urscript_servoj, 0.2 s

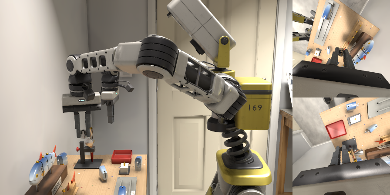R joints 122 14 -121 88 -57 72 -120, 457 -47 1038, 1 0 -100, 0 100 0, 7. L joints 129 42 -126 90 -62 82 148, 477 247 1076, 0 -1 -100, 94 35 0, 17. Torso joints 425. Base. Camera 189 1106 1360, 11 -98 -19, -99 -11 -1
servoj([2.1278, 0.2501, -2.1069, 1.5430, -0.9966, 1.2562, -2.0912]) # right
rq_move(239) # right
servoj([2.2435, 0.7322, -2.2069, 1.5778, -1.0807, 1.4342, 2.5809]) # left
rq_move(217) # left
set_torso([0.425])
set_base([0.000, 0.000, 0.0000])

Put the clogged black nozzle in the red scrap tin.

servoj([2.1161, 0.2927, -2.1565, 1.6830, -1.0503, 1.1594, -2.0214]) # right
rq_move(255) # right
servoj([2.2438, 0.7314, -2.2069, 1.5765, -1.0808, 1.4352, 2.5805]) # left
rq_move(255) # left
set_base([0.000, 0.000, 0.0001])
